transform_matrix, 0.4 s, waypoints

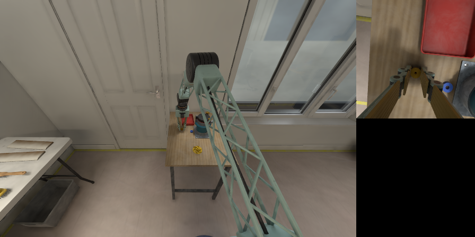R 949 175 25, 0 0 -100, 0 -100 0, 27. Base. Camera 66 210 830, 79 0 -61, 0 -100 0
matrix: 1.000 -0.002 -0.001 0.949 -0.002 -1.000 -0.002 0.175 -0.001 0.002 -1.000 0.025; gripper: 0.027
base: 0.000 0.000 0.000

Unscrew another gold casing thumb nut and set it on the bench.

matrix: 1.000 -0.002 0.001 0.949 -0.002 -1.000 -0.001 0.175 0.001 0.001 -1.000 0.029; gripper: 0.044
